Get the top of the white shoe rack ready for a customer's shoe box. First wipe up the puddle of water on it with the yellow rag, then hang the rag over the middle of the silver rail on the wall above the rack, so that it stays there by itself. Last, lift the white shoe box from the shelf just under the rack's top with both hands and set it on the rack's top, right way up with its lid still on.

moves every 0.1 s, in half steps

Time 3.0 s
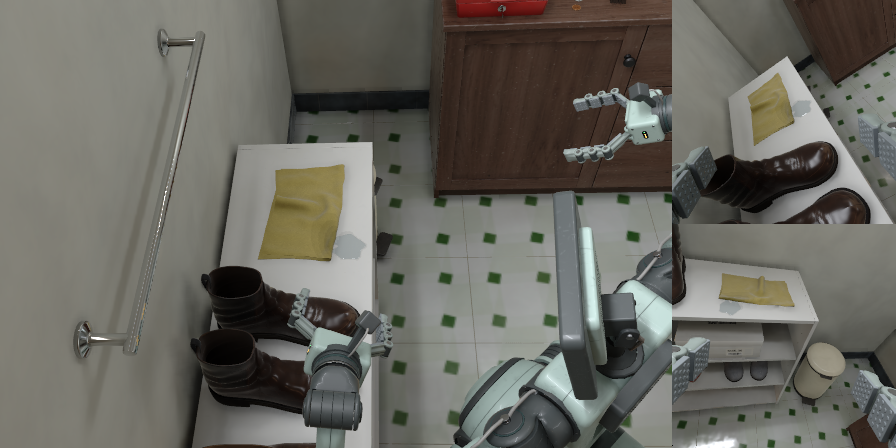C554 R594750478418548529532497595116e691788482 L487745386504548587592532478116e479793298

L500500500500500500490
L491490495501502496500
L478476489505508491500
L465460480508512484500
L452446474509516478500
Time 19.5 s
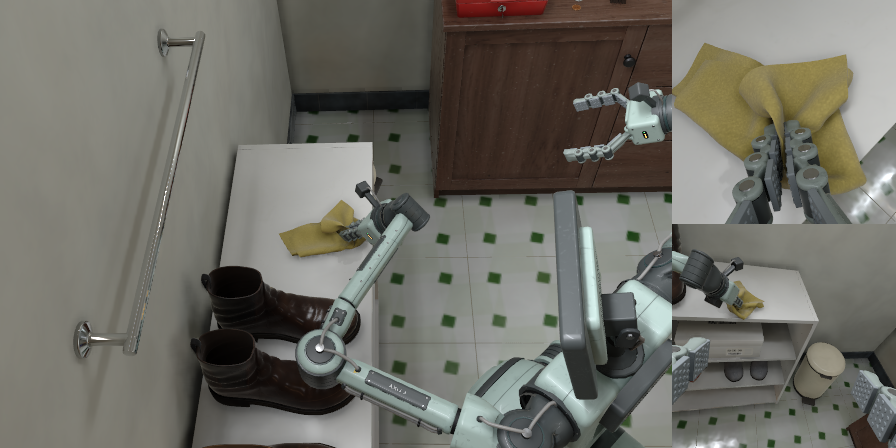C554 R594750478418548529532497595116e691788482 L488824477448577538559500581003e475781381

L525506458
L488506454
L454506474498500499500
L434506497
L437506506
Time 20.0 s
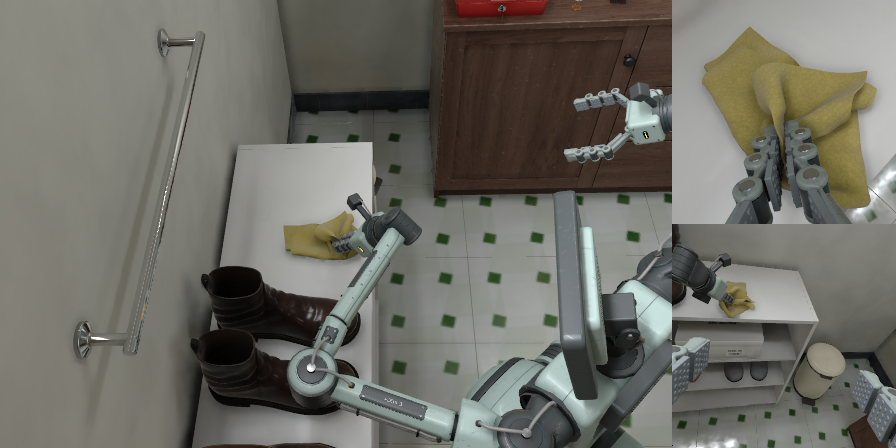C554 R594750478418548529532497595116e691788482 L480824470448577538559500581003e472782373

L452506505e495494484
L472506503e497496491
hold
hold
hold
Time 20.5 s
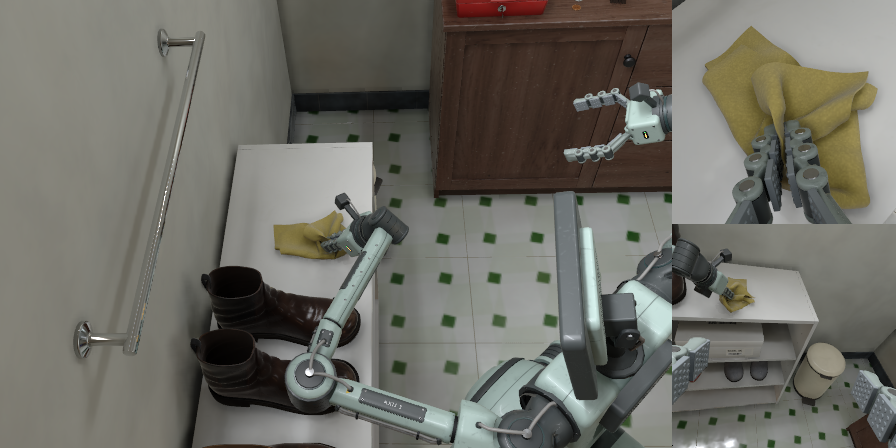C554 R594750478418548529532497595116e691788482 L476824471448577538559500581003e471782371

hold
L496484499496502505500
L497456497494504513500
L499424496491508520500
L501404492488512523500
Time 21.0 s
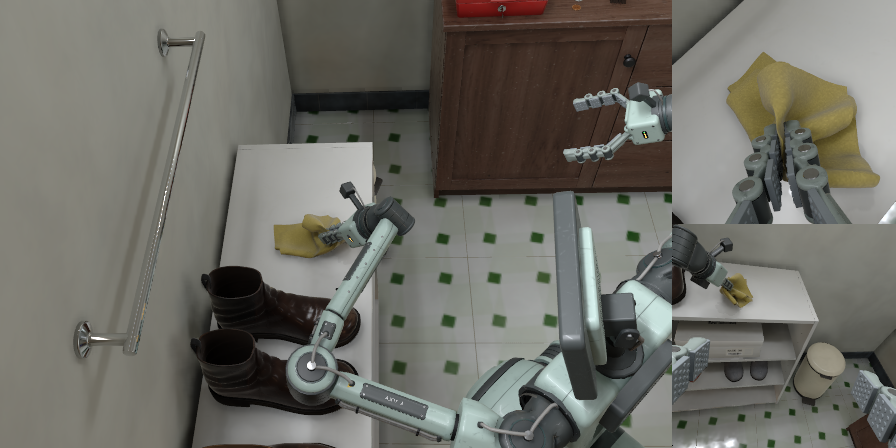C554 R594750478418548529532497595116e691788482 L476812470442573537562511577003e472776372

L499396489487512525500
L499394489487512525500
L501394490487512525500e516434501
L499394489487512527500
L497394489487512527500
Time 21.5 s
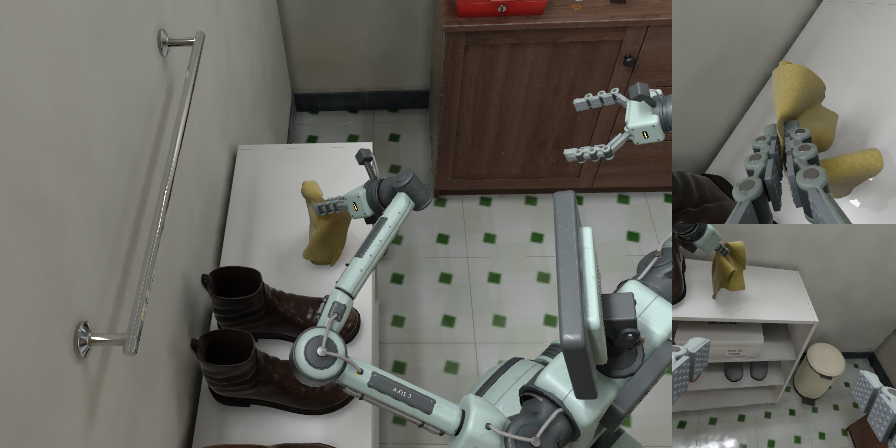C554 R594750478418548529532497595116e691788482 L475783467429561536565536567003e476759372

L496396486487512525500
L495396484487512525500
L494398481487510527500
L492398479489512528500
L489398475489512528500
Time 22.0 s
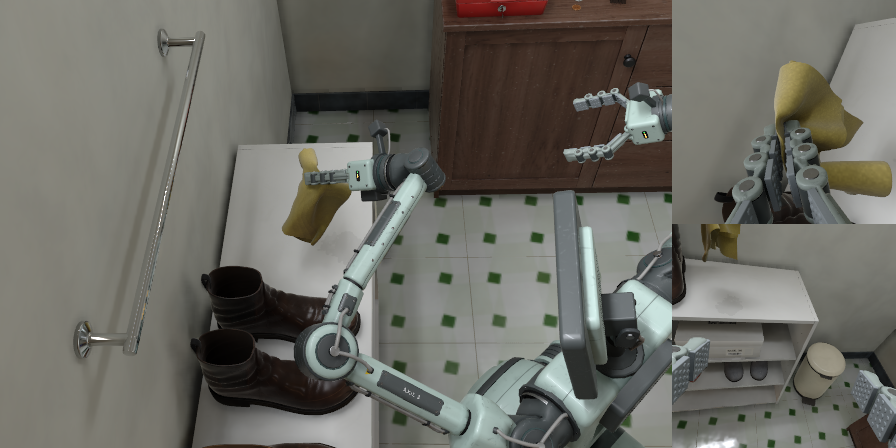C554 R594750478418548529532497595116e691788482 L474754461420546539560559553003e480746367

L486398472487512527500
L485400470487512527500e514460458
L484402467487514527500e512464451
L482402465486514529500
L478404463488512530500
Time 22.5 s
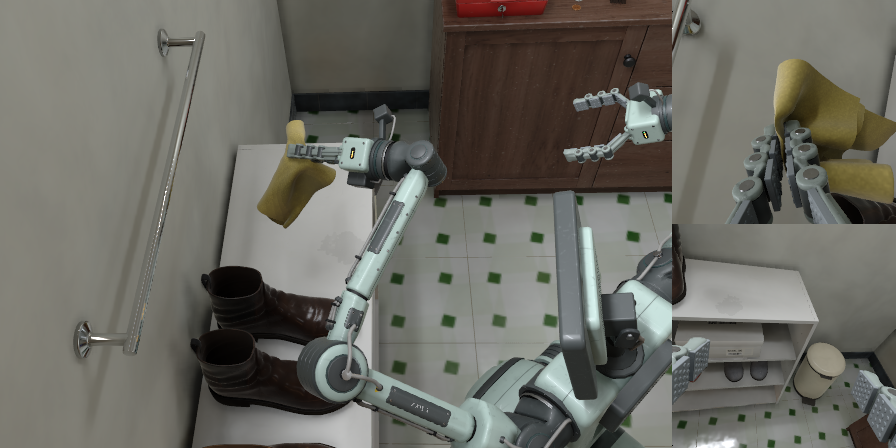C554 R594750478418548529532497595116e691788482 L469726452415530544547580537003e483736356

L477406461487512527500
L476406458487512527500
L476406458489514528500
L476408458489514528500
L475408456486512529500
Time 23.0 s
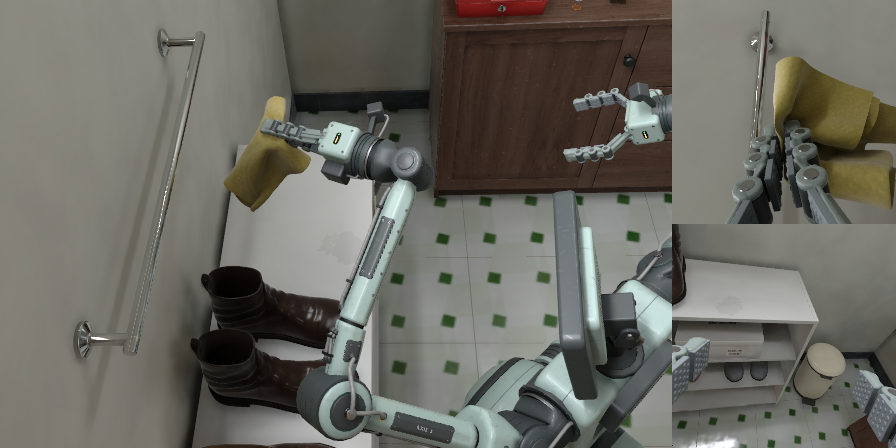C554 R594750478418548529532497595116e691788482 L462700441416513552528593522003e484733342

L475408456486512529500e507494454
L476408458487512527500e508496456
L476408458487514527500
L477408456489514528500
L475408456489512528500
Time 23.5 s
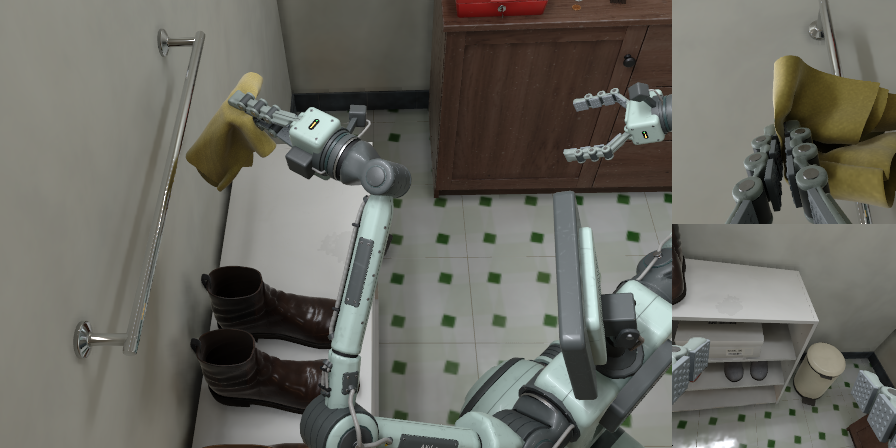C554 R594750478418548529532497595116e691788482 L455674429421499561505600507003e486733332

L476410458489512528500
L482428467490510524500
L487448475492506516500
L494474487497504509500
hold
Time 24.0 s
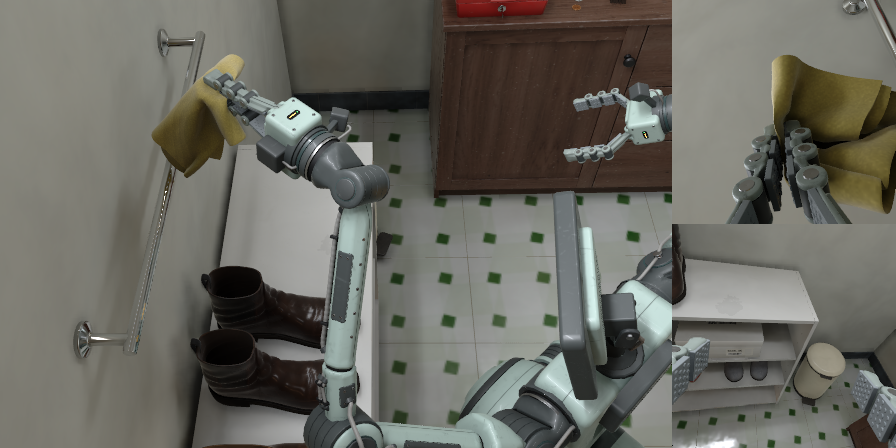C554 R594750478418548529532497595116e691788482 L452660422426492567490599500003e487732329

hold
hold
hold
hold
hold
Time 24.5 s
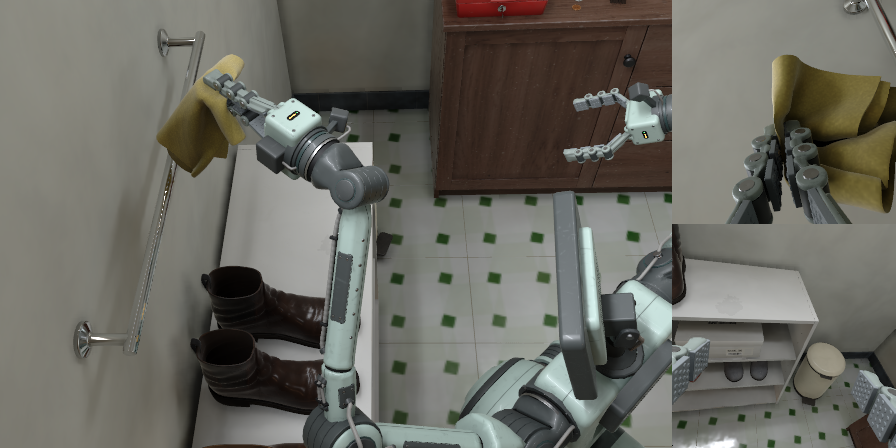C554 R594750478418548529532497595116e691788482 L452660422426492567489599501003e487732329

hold
hold
hold
hold
hold
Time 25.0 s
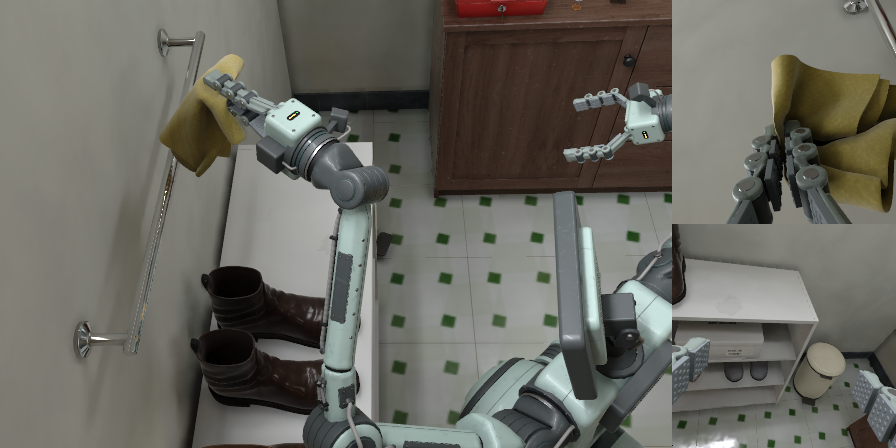C554 R594750478418548529532497595116e691788482 L452660422426492567489599501003e487732329

hold
hold
hold
hold
hold
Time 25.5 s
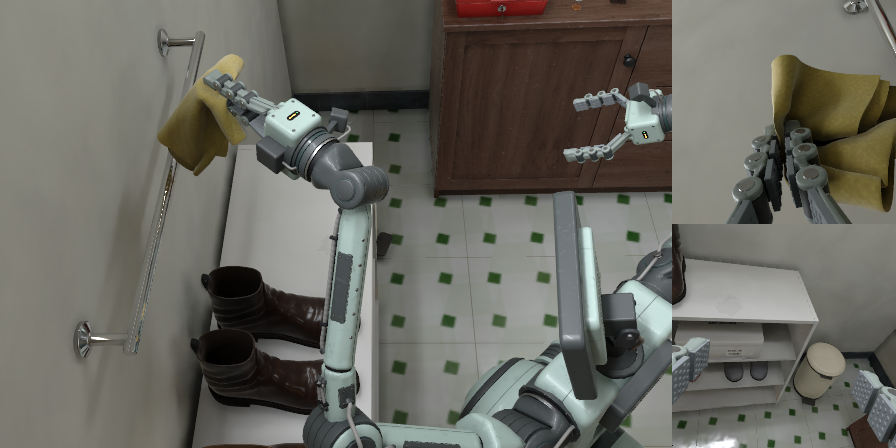C554 R594750478418548529532497595116e691788482 L452660422426492567489599501003e487732329

hold
hold
hold
hold
hold
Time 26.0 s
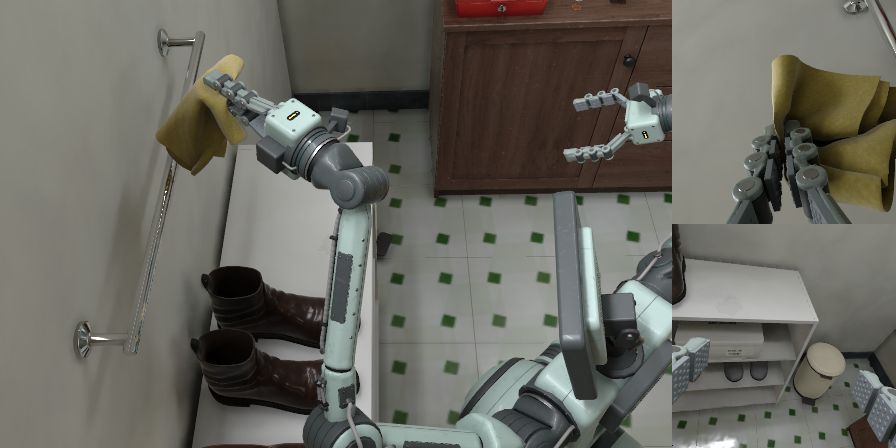C554 R594750478418548529532497595116e691788482 L452660422426492567489599501003e487732329

hold
hold
hold
hold
hold
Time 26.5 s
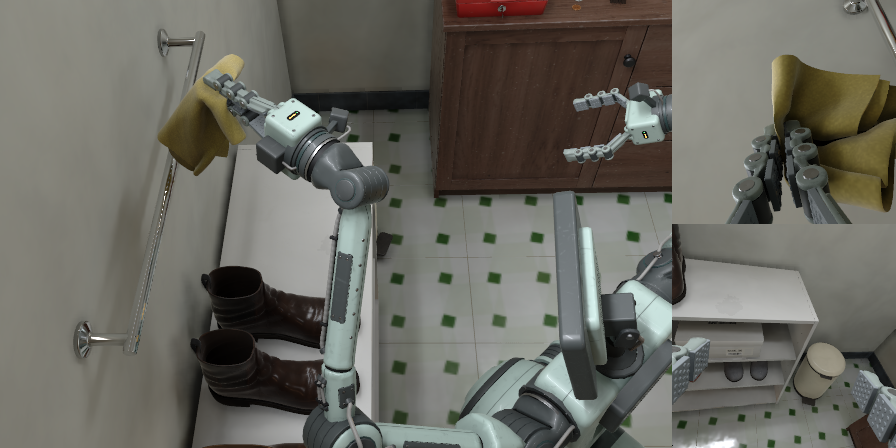C554 R594750478418548529532497595116e691788482 L452660422426492567489599501003e487732329

hold
hold
hold
hold
hold
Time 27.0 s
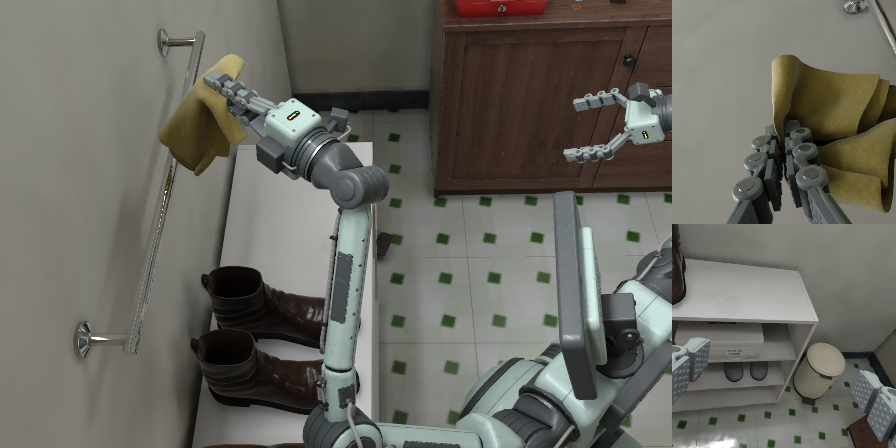C554 R594750478418548529532497595116e691788482 L452660422426492567489599501003e487732329

hold
hold
hold
hold
hold
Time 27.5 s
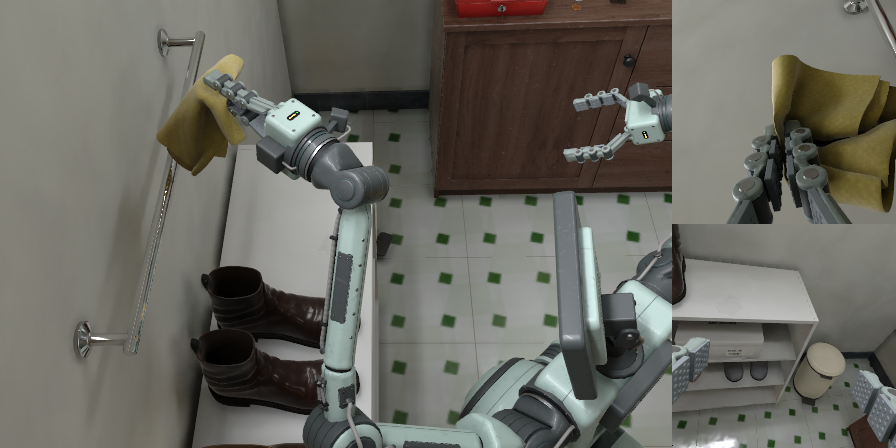C554 R594750478418548529532497595116e691788482 L452660422426492567489599501003e487732329

L481494500
L458488499
L434484497
L420480494
L418484494
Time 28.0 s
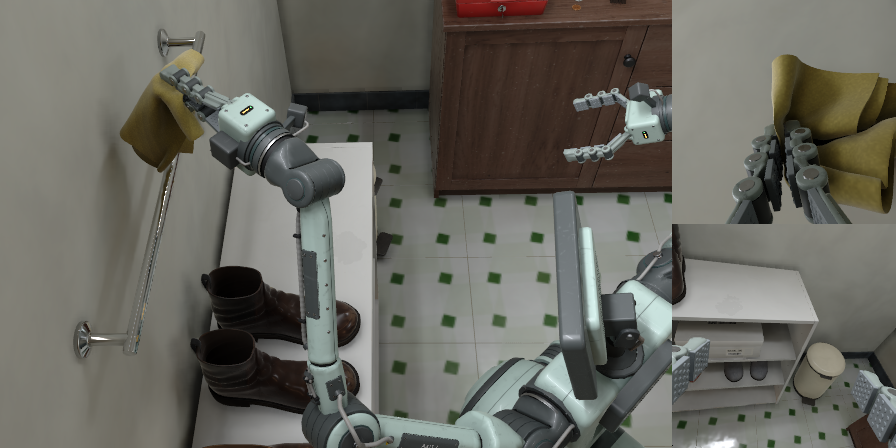C554 R594750478418548529532497595116e691788482 L436656421426492567490599500003e486732333

L422492495
L432504496e497502509
L444518498
L465538497500498500500
L481554500
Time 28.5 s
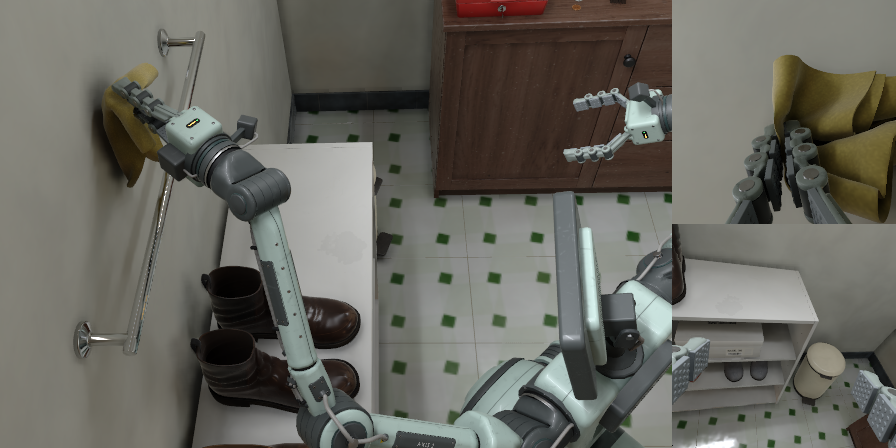C554 R594750478418548529532497595116e691788482 L421662421426493567490599500003e484734334

L494560500501500498500
L498564499
L500566500501500498500
L504568501499500497500
L510566501499500496500
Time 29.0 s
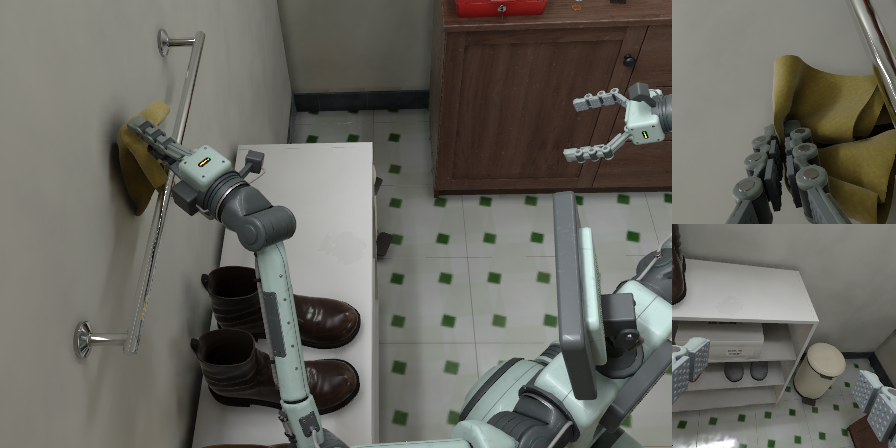C554 R594750478418548529532497595116e691788482 L421680421426493567492600501003e479746325

L519562500499500496500
L532550498498500493500
L545538498499500491500
L551532498498502493500
L549538499498502493500e503506478
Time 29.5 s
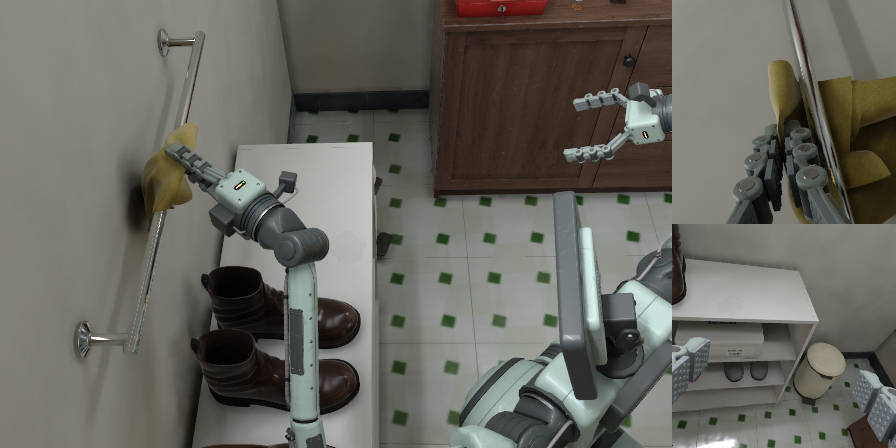C554 R594750478418548529532497595116e691788482 L432692420426498567497600500003e478752318

L542542499500500494500
L536542499
L525538500499500497500
L515526501
L508514501
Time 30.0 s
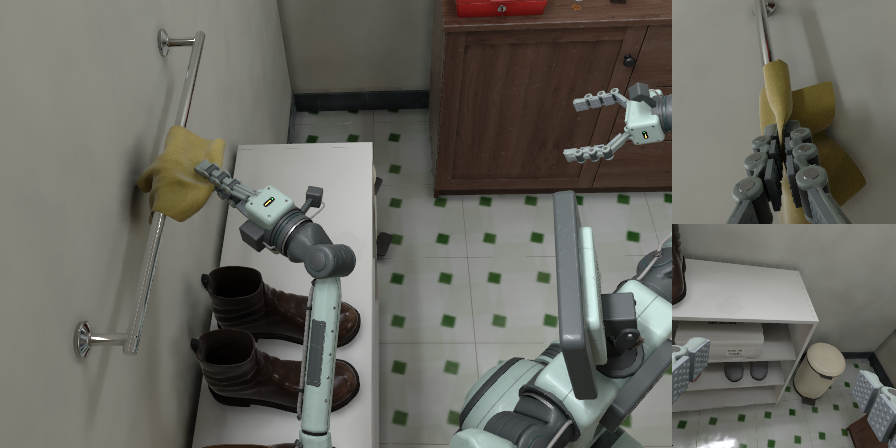C554 R594750478418548529532497595116e690788482 L440702420426499567500600500003e478755313

hold
hold
hold
hold
hold
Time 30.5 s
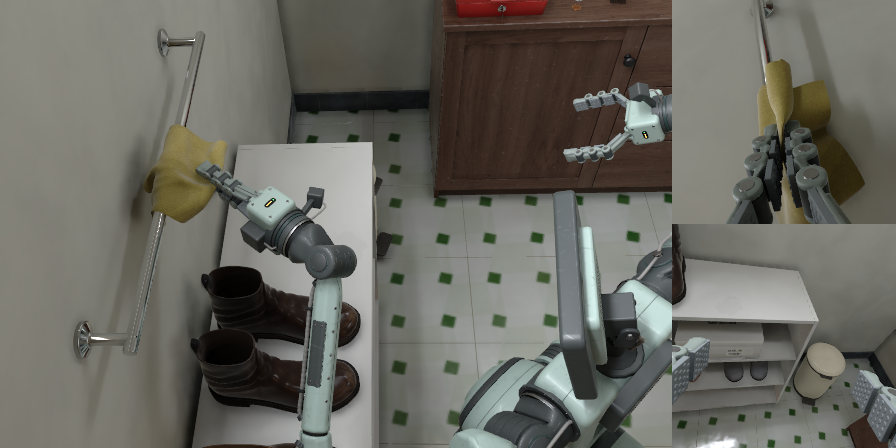C554 R594750478418548529532497595116e691788482 L440702420426500567500600500003e478755313

hold
hold
hold
hold
hold
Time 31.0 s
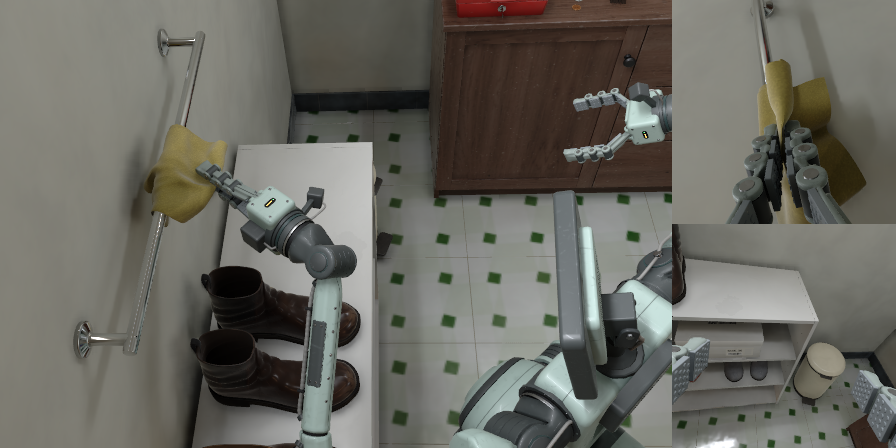C554 R594750478418548529532497595116e691788482 L440702420426500567500600500003e478755313

hold
hold
hold
hold
hold
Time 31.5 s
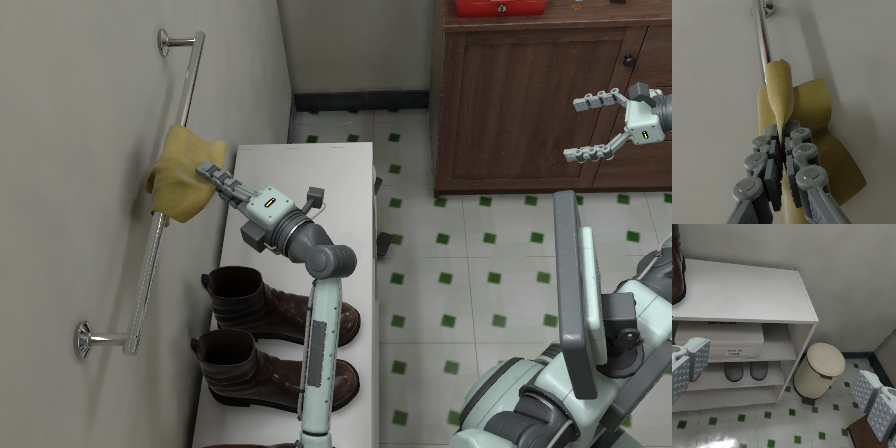C554 R594750478418548529532497595116e691788482 L440702420426500567500600500003e478755313

hold
hold
hold
hold
hold
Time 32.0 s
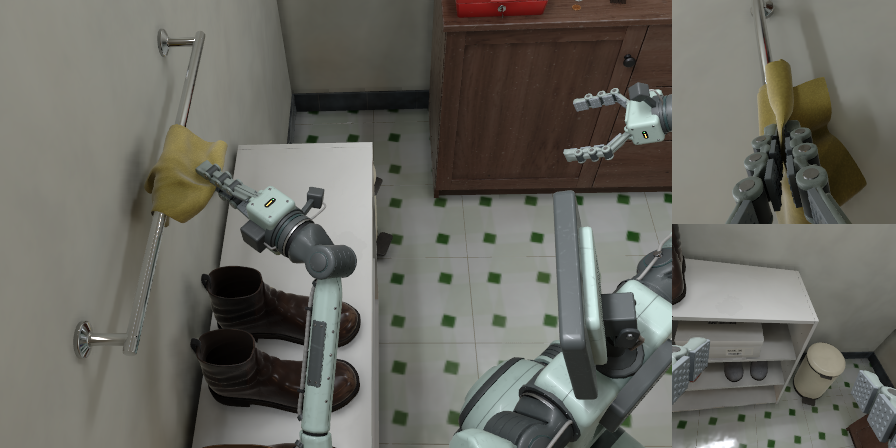C554 R594750478418548529532497595116e691788482 L440702420426500567500600500003e478755313

hold
hold
hold
L500500500500500500540
hold
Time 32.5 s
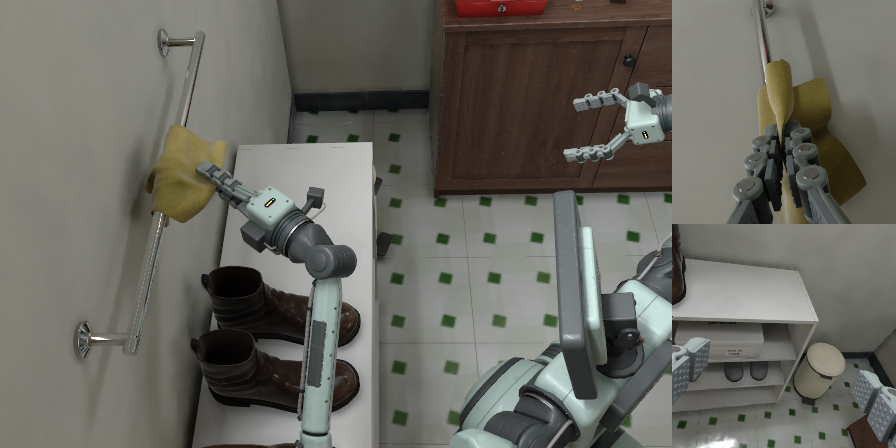C554 R594750478418548529532497595116e691788482 L440702420426500567500600500003e478755313

hold
hold
hold
hold
hold
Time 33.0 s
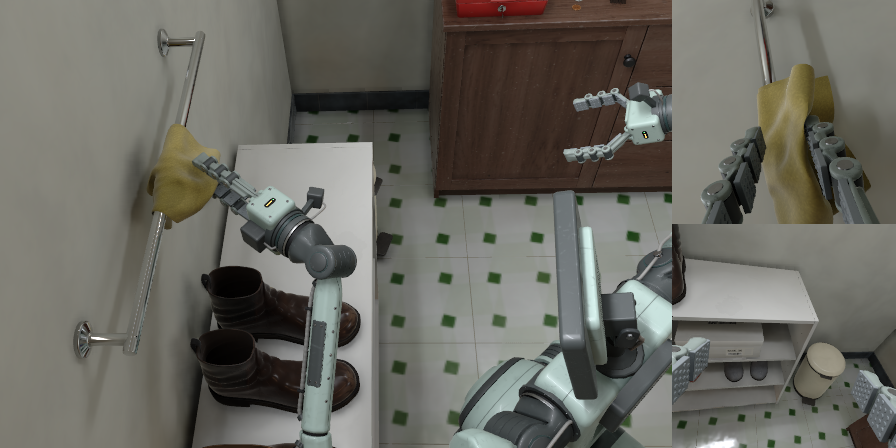C554 R594750478418548529532497595116e691788482 L440702420426500567500600500042e478755313

hold
hold
hold
hold
L500502500
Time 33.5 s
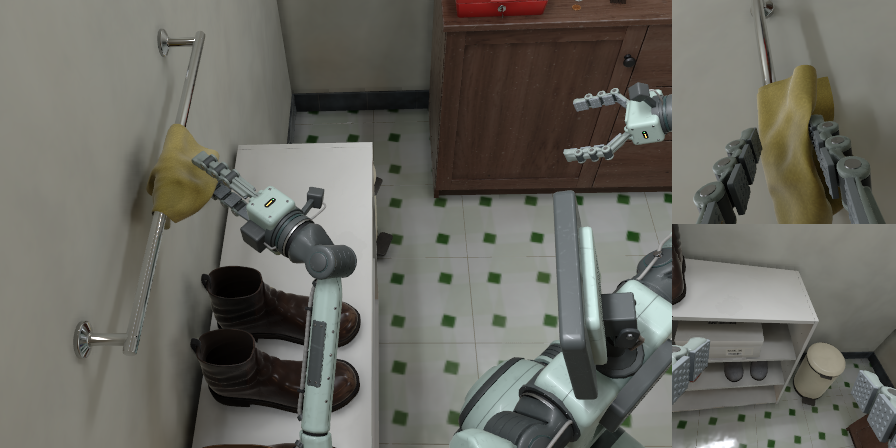C554 R594750478418548529532497595116e691788482 L440702420426500567500600500043e478755313

hold
L509504492
L525508477
L546512463500502500500
L561520455500504500500
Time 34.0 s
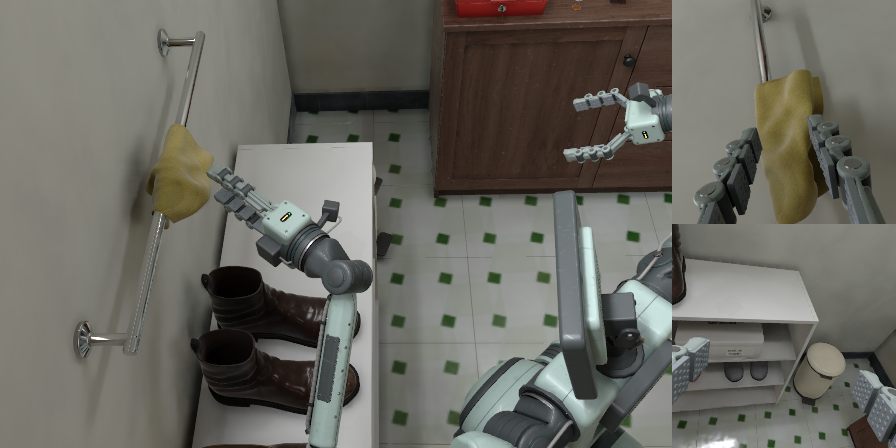C554 R594750478418548529532497595116e690788482 L447704414426499568500600500043e478758309

L560526484503510503500
L546528534506518508500
L535528573509526511500e496514501
L531526590511532512500e492512510
L532520593511534510500e487510519
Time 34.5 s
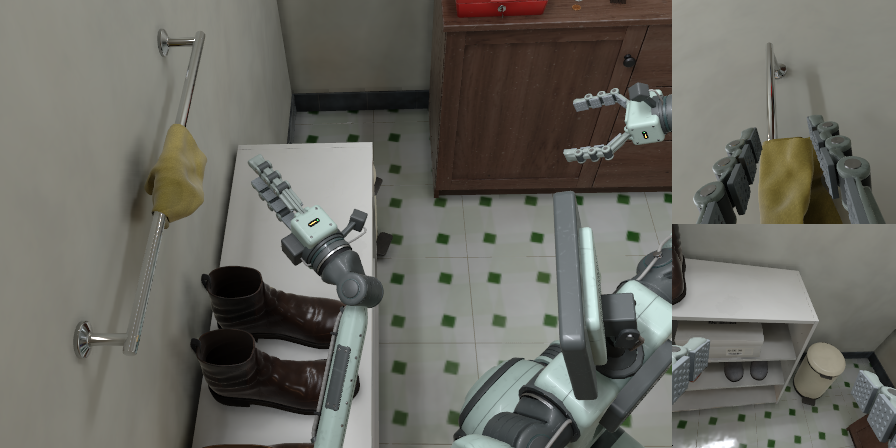C554 R594750478418548529532497595116e691788482 L459711428443488581492599509043e478763306

L532516593511534506500
L536508590509536503500
L538504588510536501500
L538502588511536499500
L538502588511536499500e484496554
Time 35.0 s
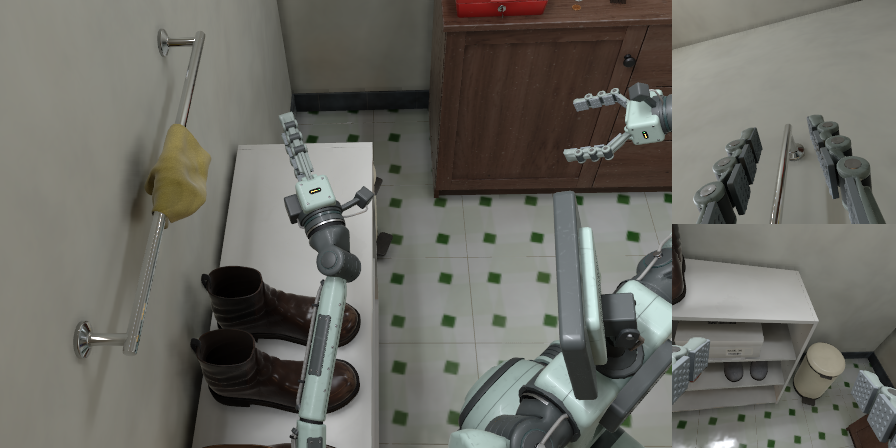C554 R594750478418548529532497595116e691788482 L469713453472479594496598521043e473763318

L539500587511536497500e485498558
L537498584510536495500e486498567
L537498584509534492500e487502571
L538498582511534493500e490502575
L541500581511534493500e494502576
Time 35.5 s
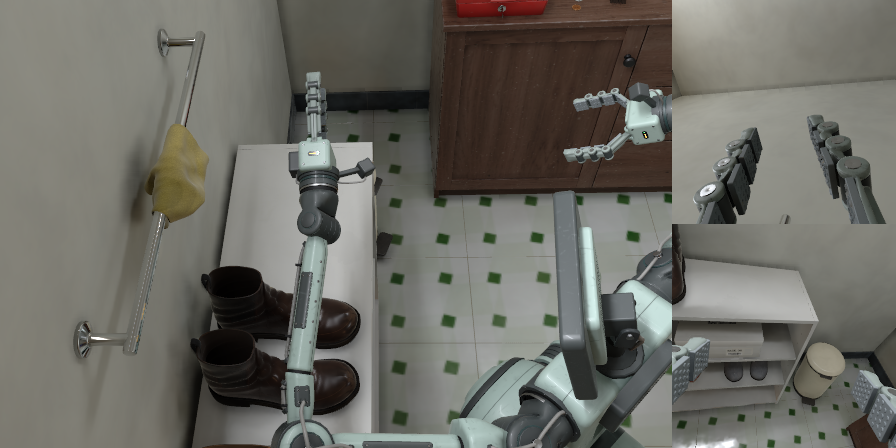C554 R594750478418548529532497595116e691788482 L479713476503470595509595529043e470762336

L539502578509534490500
L540504576508534488500
L541506575509532486500
L542506571509532486500
L541510568509530484500
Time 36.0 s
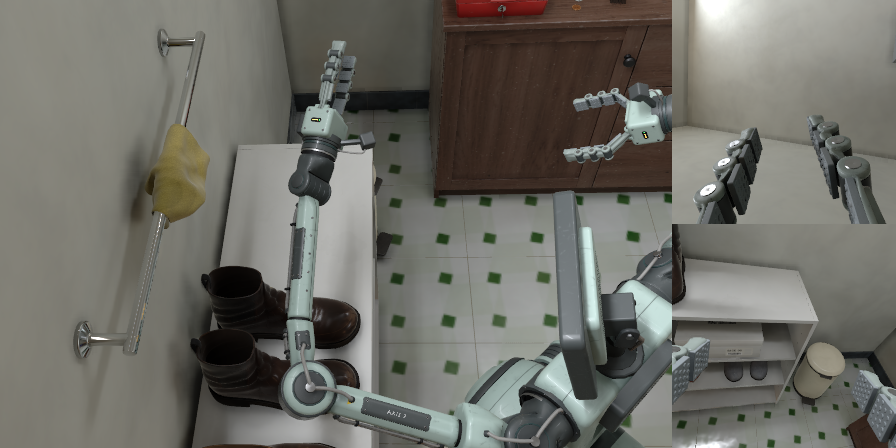C554 R594750478418549530532497595116e691788482 L491714496528461587530590531043e471762359

L542514564510530482500
L542518564508530482500
L541520560508528482500
L543526554509526480500
L542532552509526478500
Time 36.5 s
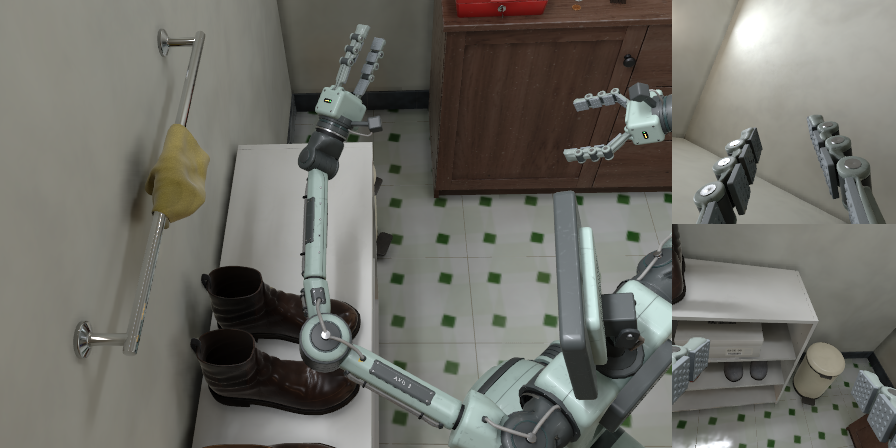C554 R594750478418549530532497595116e691788482 L503720513543447573554580526043e478769383

L541534547509526478500
L541536543508524475500
L540540539509524473500
L537548533509522473500
L536552531507520473500
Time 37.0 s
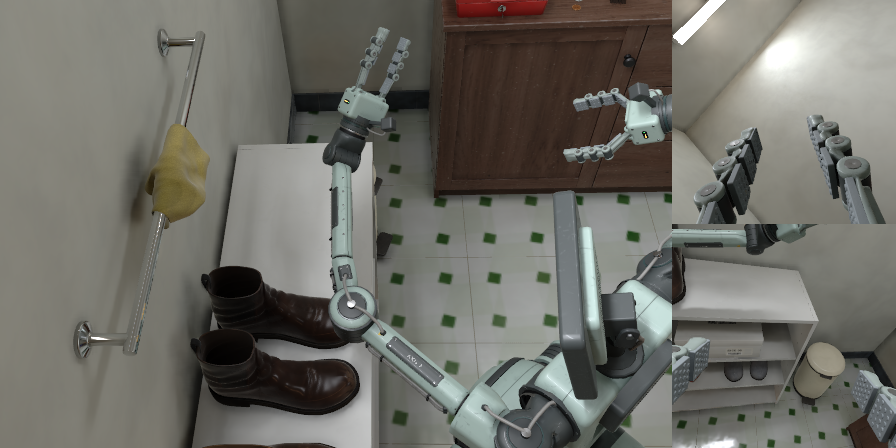C554 R594750478418549530532497595116e691788482 L514732524544431558576562517043e490782402

L530546525506518475500
L524534516504514480500
L514520509504508489500
L507508504
hold
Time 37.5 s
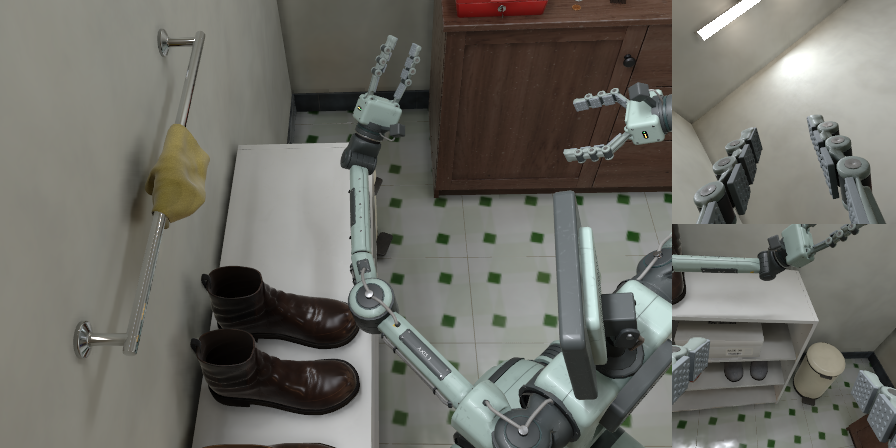C554 R594750478418548529532497595116e691788482 L518738527540424551585552511043e499790411

hold
R500500500500500500460 L500502500498500499482
R500500500500500500460 L504514501500504494500
R500500500500500500460 L511530504503506486500
L520550509504510476500
